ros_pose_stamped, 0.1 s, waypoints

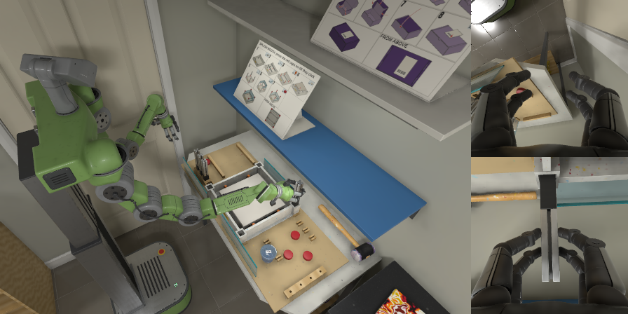R 799 -334 188, 87 0 -50, 1 100 1, 20, tips 18 -18 146, 18 18 146, -18 19 146, -18 -17 146. L 462 400 148, 24 -11 -96, 42 91 0, 60, tips 18 38 147, 18 -38 147, -18 -38 146, -18 38 147. Base. Camera 113 -908 1240, 36 61 -70, 86 -51 0
right_pose: {position: {x: 0.7989, y: -0.3342, z: 0.1884}, orientation: {x: 0.007, y: 0.866, z: 0.002, w: 0.499}}
right_gripper: {position: 0.0200}
right_thumb: {thumb_x: 0.0184, thumb_y: -0.0176, thumb_z: 0.1456}
right_index: {index_x: 0.0184, index_y: 0.0185, index_z: 0.1458}
right_middle: {middle_x: -0.0184, middle_y: 0.0188, middle_z: 0.1457}
right_ring: {ring_x: -0.0184, ring_y: -0.0172, ring_z: 0.1460}
left_pose: {position: {x: 0.4617, y: 0.3996, z: 0.1484}, orientation: {x: 0.215, y: 0.968, z: -0.028, w: 0.130}}
left_gripper: {position: 0.0602}
left_thumb: {thumb_x: 0.0183, thumb_y: 0.0382, thumb_z: 0.1468}
left_index: {index_x: 0.0184, index_y: -0.0380, index_z: 0.1467}
left_middle: {middle_x: -0.0184, middle_y: -0.0385, middle_z: 0.1464}
left_ring: {ring_x: -0.0184, ring_y: 0.0377, ring_z: 0.1466}
base: {forward: 0.0000, left: 0.0000, turn_left: 0.000}

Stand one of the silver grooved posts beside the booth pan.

right_pose: {position: {x: 0.7988, y: -0.3329, z: 0.1606}, orientation: {x: 0.006, y: 0.865, z: 0.000, w: 0.502}}
right_gripper: {position: 0.0051}
right_thumb: {thumb_x: 0.0184, thumb_y: -0.0016, thumb_z: 0.1387}
right_index: {index_x: 0.0184, index_y: -0.0060, index_z: 0.1352}
right_middle: {middle_x: -0.0184, middle_y: -0.0057, middle_z: 0.1352}
right_ring: {ring_x: -0.0184, ring_y: 0.0068, ring_z: 0.1349}
left_pose: {position: {x: 0.4616, y: 0.4003, z: 0.1481}, orientation: {x: 0.212, y: 0.968, z: -0.027, w: 0.127}}
left_gripper: {position: 0.0589}
left_thumb: {thumb_x: 0.0183, thumb_y: 0.0384, thumb_z: 0.1468}
left_index: {index_x: 0.0184, index_y: -0.0380, index_z: 0.1468}
left_middle: {middle_x: -0.0184, middle_y: -0.0387, middle_z: 0.1464}
left_ring: {ring_x: -0.0184, ring_y: 0.0375, ring_z: 0.1466}
base: {forward: 0.0002, left: -0.0001, turn_left: 0.000}
